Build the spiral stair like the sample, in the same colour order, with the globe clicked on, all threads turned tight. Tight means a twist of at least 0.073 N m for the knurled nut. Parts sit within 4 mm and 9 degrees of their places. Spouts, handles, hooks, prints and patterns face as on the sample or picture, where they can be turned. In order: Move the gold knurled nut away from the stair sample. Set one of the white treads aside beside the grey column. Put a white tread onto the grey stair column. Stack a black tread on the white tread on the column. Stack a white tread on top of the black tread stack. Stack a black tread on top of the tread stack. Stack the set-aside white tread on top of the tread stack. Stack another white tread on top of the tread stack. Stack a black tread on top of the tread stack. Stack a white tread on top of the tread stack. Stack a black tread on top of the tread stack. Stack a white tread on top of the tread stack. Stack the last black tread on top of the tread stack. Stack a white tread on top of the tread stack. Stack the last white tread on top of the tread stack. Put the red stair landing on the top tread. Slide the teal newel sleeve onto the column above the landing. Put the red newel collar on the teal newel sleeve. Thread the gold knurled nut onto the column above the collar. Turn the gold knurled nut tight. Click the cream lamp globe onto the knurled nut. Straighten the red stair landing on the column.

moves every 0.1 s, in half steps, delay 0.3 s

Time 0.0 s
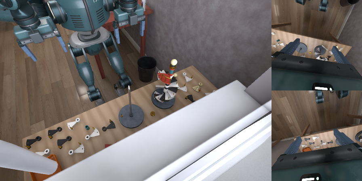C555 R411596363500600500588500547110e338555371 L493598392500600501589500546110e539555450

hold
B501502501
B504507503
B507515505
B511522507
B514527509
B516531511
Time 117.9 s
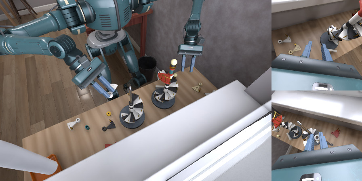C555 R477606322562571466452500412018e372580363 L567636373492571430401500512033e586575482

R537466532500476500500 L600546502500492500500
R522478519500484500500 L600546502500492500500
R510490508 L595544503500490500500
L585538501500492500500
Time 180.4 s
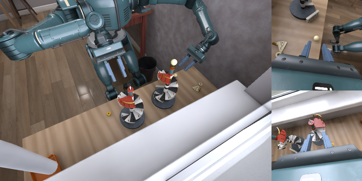C555 R483606336535569437413500451035e391579354 L569655399438571466453500588037e588596488

R465570501527484519500
R467572496526484521500e490512505
R471572491525482523500
R473570487524482522500
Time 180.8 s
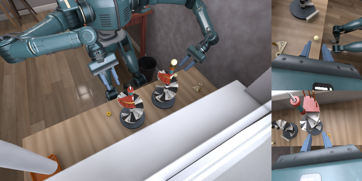C555 R474621338532585457420500440035e383584356 L569655399438571466452500588037e588596488

R472570483524484522500
R475568477523484524500
R480566473520484525500
R483562472517484522500
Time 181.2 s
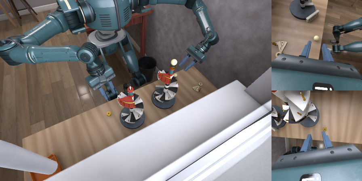C555 R468637336521595478428500430035e382587357 L569655399438571466452500588037e588596488

R487546478512488518500
R491530486508492512500
R497512492504496506500
hold
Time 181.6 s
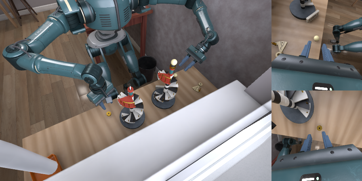C555 R463651331506600496437500422035e388591354 L569655399438571466452500588037e588596488

R500500500
hold
hold
R500510500
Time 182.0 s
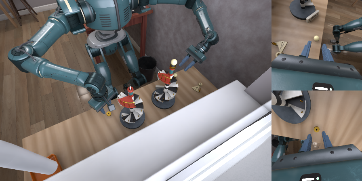C555 R462655329500600500440500420035e392593353 L569655399438571466452500588037e588596488

R501520498
R503536499
R502546501
R502544501
R500534500e507506498
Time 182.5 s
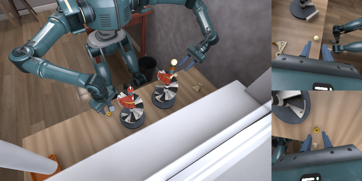C555 R462658329500600500440500420035e392593353 L569655399438571466452500588037e588596488

R500526500
R500518500
R500512500
hold
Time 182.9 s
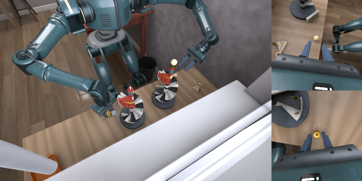C555 R462666329500600500440500420035e393596353 L569655399438571466453500588037e588596488

hold
R500498500500500500465
hold
hold
hold
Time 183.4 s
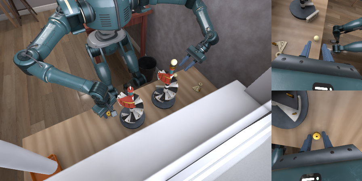C555 R462669329500600500440500420035e393597353 L569655399438571466452500588037e588596488

hold
hold
hold
hold
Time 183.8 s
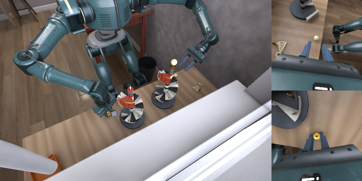C555 R462668329500600500440500420022e393597353 L569655399438571466453500588037e588596488

R500488500
R500470500
R500442500
R498418499
R495402502
R490396503
R490392503
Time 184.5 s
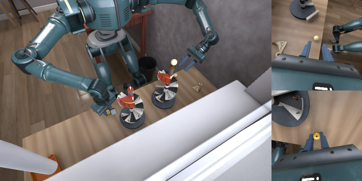C555 R462662329500600500440500420022e392595353 L569655399438571466453500588037e588596488

R493394502
R506396500e511456500
R522396500
R544404498499500502500
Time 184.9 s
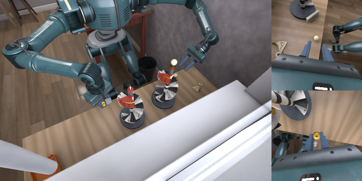C555 R461640329500600500440500420022e390587354 L569655399438571466453500588037e588596488

R562414496
R575426495
R581434495
R582440493e587454508
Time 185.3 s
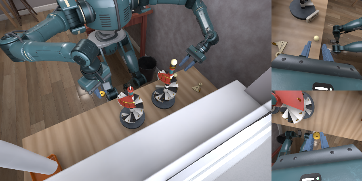C555 R465618329500600500440500420022e396578353 L569655399438571466453500588037e588596488

R576446493e580450516
R553460495e559464514
R533476498498500499500
R514490497
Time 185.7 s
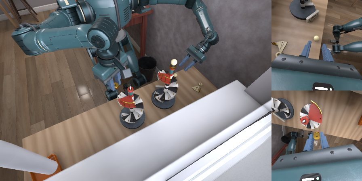C555 R482603328500600501440501420022e414569353 L569655399438571466452500588037e588596488

R504498500
hold
hold
hold
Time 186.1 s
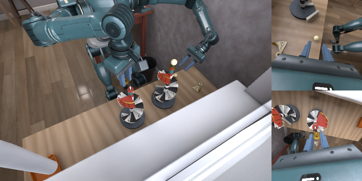C555 R490597327500600500440500420022e424564355 L569655399438571466453500588037e588596488

R511502494 L493506495
R520506488 L484514492
R520508488 L470524484
R514510492 L461532478
R508510497 L463532479
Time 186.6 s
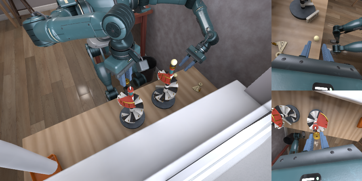C555 R491598327500600500440500420022e425564355 L569655399438571466452500588037e588596488

R503512497 L472528483
R501510498 L483524489
R500508500 L490518494
R500506500 L496510499
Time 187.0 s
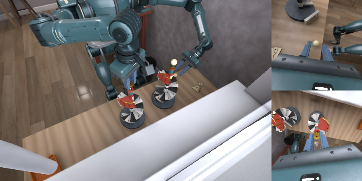C555 R494600325500600500440500420022e429565356 L562661395438571466453500588037e588599484

L498504499
hold
L500500500500502500463
hold
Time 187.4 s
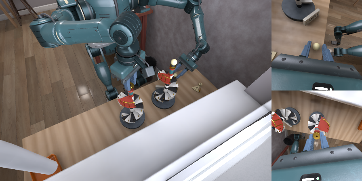C555 R494601325500600500440500420022e428566355 L559665393438571466453500588037e587601482

hold
hold
hold
hold
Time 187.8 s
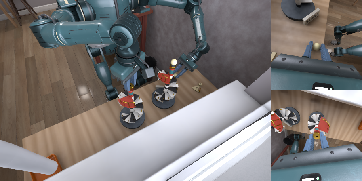C555 R494601325500600500440500420022e428566355 L559665393438571467453500588024e587601482

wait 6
R500504500
R500508500
R498510499
R500510500
R500506500
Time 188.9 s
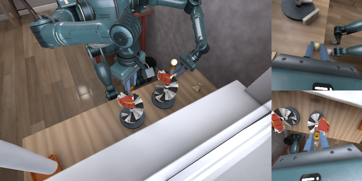C555 R494602325500600500440500420022e428566355 L559665393438571467453500588022e587601482

hold
hold
R501502498500540500500
R501504498500582500500
R501504498501598498500
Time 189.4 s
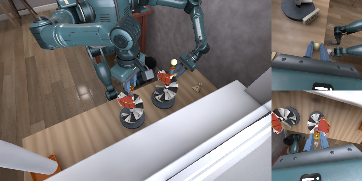C555 R494603325500600500440500420022e428567355 L559665393438571467453500588022e587601482

R501502498501598498500
R501502498500600500500
R501502498500600500500
R501502498501600498500
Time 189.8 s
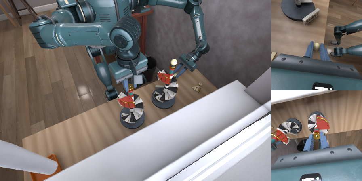C555 R494603325500600500410500456022e428566355 L559665393438571467453500588022e587601482

R501504498501598498500
R501504498501598498500
R499504497501600498500
R499504497501600498500e494488504
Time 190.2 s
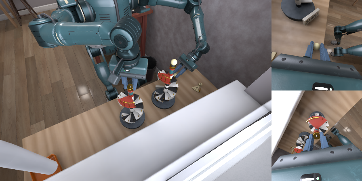C555 R494603325500600500404500527022e428565355 L559665393438571467453500588022e587601482

R499504497501600498500
R499504497500598500500
R499504497500592500500
R499504497500560500500
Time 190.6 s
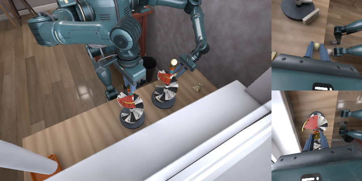C555 R494603325500600500446500584022e427564356 L559665393438571467453500588022e587601482

hold
hold
hold
hold
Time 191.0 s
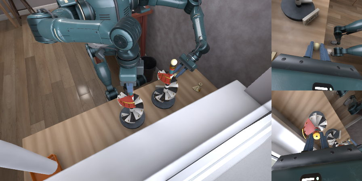C555 R494603325500600500504500600022e427562356 L559665393438571467453500588022e587601482

R498504499500500500510
hold
hold
hold
R502498501500476500500
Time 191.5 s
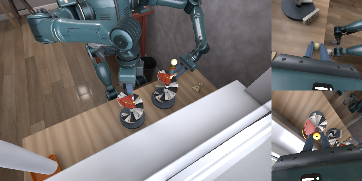C555 R494604325500600500506500600030e427562356 L559665393438571467453500588022e587601482

R500498500500432500500
R500498500500400500500
R500500500498392499500
R500500500498390499500
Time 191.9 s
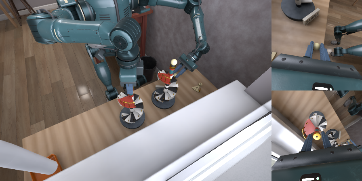C555 R494604325500600500493500600032e427563356 L559665393438571467453500588022e587601482

R500500500499390502500
R500500500499390502500
R502500501500390500500
R500500500500390500500
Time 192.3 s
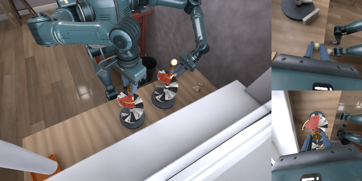C555 R494604325501600500424500565032e427564355 L559665393438571467453500588022e587601482

R500500500498388499500
R500500500498390499500
R500500500499392502500
R500500500499390502500
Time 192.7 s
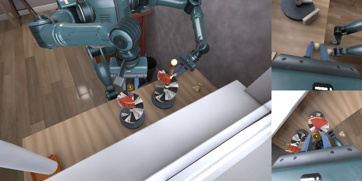C555 R494604325500600500401500489032e427566355 L559665393438571467453500588022e587601482

R500500500500388500500
R500500500500388500500
R500500500500390500500e502496501
R500500500499390502500
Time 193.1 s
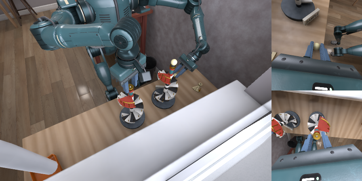C555 R494604325500600500439500421032e428567355 L559665393438571467453500588022e587601482

R500498500498390499500
R500500500500390500500
R500500500500390500500
R500500500499388502500
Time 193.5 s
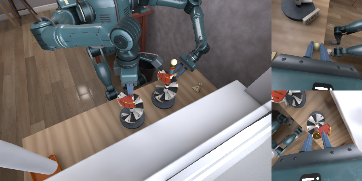C555 R494603325500600500516500401032e428567355 L559665393438571467453500588022e587601482

R500500500500388500500
R500502500500390500500
R501502498498390499500
R500500500497390501500
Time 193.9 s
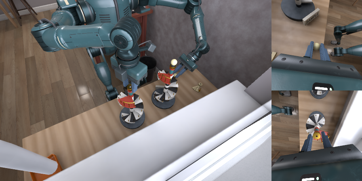C555 R494603325500600500582500443032e428569354 L559665393438571467453500588022e587601482

R500498500499392502500
R500500500499390502500
R500500500500390500500
R500500500500414500500
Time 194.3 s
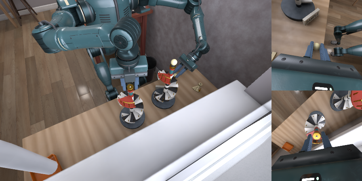C555 R494604325500600500598500521032e428570354 L559665393438571467453500588022e587601482

R500500500500458500500
hold
hold
R500500500500500500468
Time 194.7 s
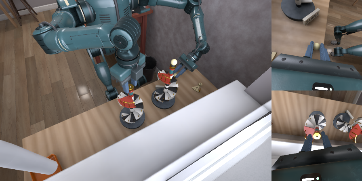C555 R494603325500600500563500578032e428571354 L559665393438571467453500588022e587601482

hold
hold
hold
hold
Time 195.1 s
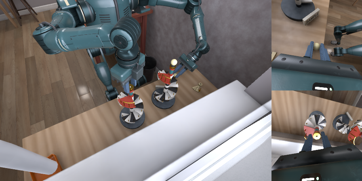C555 R494603325500600500562500579026e428571354 L559665393438571467453500588022e587601482

hold
R500500500500524500500
R500500500500568500500
R500502500500598500500
R500502500500608500500
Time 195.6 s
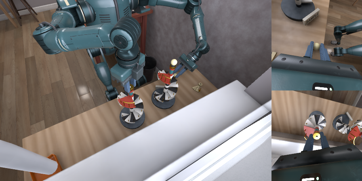C555 R494603325500600500563500578023e428571354 L559665393438571467453500588022e587601482

R500502500500608500500e499492502
R500502500501608498500
R500502500501610498500
R500502500501610498500
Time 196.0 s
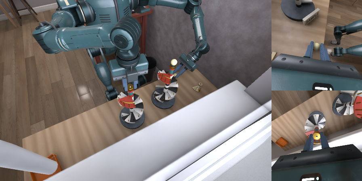C555 R494604325500600500598500519023e428570354 L559665393438571467453500588022e587601482

R500502500501608498500
R500502500501610498500
R500502500501610498500
R500502500501608498500
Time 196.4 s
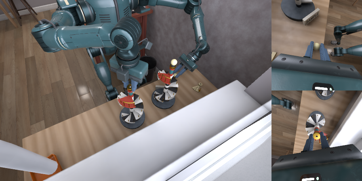C555 R494604325500600500582500442023e428569354 L559665393438571467453500588022e587601482

R500502500501610498500
R500502500500610500500
R500504500500610500500e497490503
R500504500500608500500
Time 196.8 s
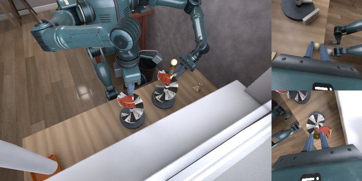C555 R494604325500600500515500401023e428569354 L559665393438571467453500588022e587601482

R500502500501608498500
R500502500501608498500
R500504500501608498500
R500504500501610498500
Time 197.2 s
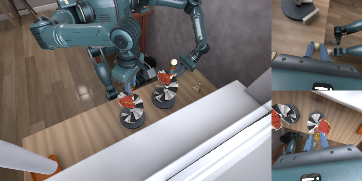C555 R494604325500600500439500420022e428567355 L559665393438571467453500588022e587601482

R500504500501610498500
R500504500503608499500
R500504500501608498500
R500504500501608498500
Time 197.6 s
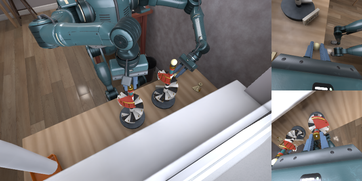C555 R494604325500600499401500489022e427566355 L559665393438571467453500588022e587601482

R501504498501610498500
R501504498501610498500
R501504498501610498500
R500504500501610498500
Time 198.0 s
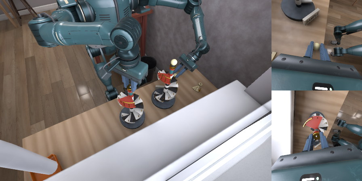C555 R494604325499600500422500563022e427565355 L559665393438571467453500588022e587601482

R500504500501586498500e495490502
R501504498501542498500
hold
hold
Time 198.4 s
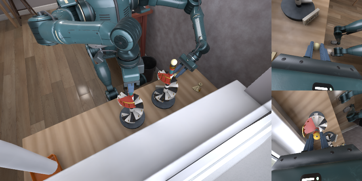C555 R494604325500600500490500600022e428564356 L559665393438571467453500588022e587601482

R501504498500498500510
hold
hold
hold
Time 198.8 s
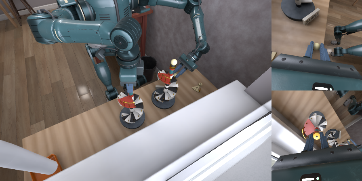C555 R494604325500600500501500600022e427563356 L559665393438571467453500588022e587601482

R499498502498492499500
R500498500498456499500
R500498500500416500500
R500500500500396500500
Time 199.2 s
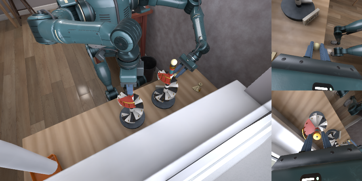C555 R494604325500600500500500600032e428563356 L559665393438571467453500588022e587601482

R500500500500392500500
R500498500500390500500
R500498500499390502500
R500500500499390502500
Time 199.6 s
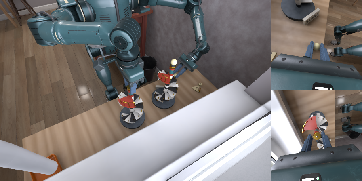C555 R494604325500600500443500582032e427564356 L559665393438571467453500588022e587601482

R500502500500392500500
R500502500500390500500
R500500500498392499500
R500500500498392499500
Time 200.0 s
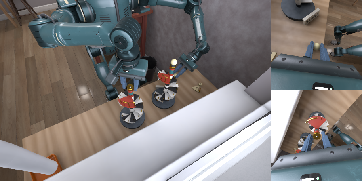C555 R494604325500600500400500505032e427566355 L559665393438571467453500588022e587601482

R500500500500390500500
R500500500499390502500
R500500500499390502500
R500500500500392500500
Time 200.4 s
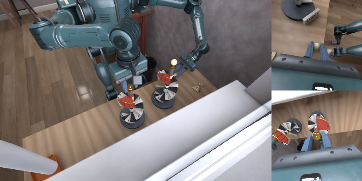C555 R494604325500600500420500440032e427567355 L559665393438571467453500588022e587601482

R500500500500392500500e500498500
R500500500500390500500
R500498500500390500500
R500500500500392500500
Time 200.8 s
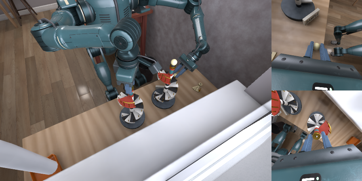C555 R494604325500600500488500401032e428569354 L559665393438571467453500588022e587601482

R500500500498392499500
R500500500498392499500
R500500500499392502500
R500500500499390502500
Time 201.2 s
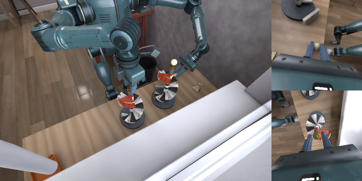C555 R494604325500600501563500423032e428569354 L559665393438571467453500588022e587601482

R502500501500390500500
R500500500500390500500
R500500500499392502500
R500500500499392502500
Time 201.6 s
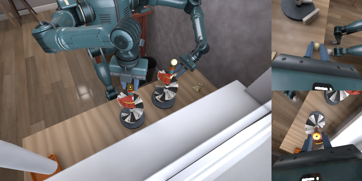C555 R494604325500600500600500492032e428570354 L559665393438571467453500588022e587601482

R500500500500398500500
R500500500500436500500
R500500500500476500500
hold
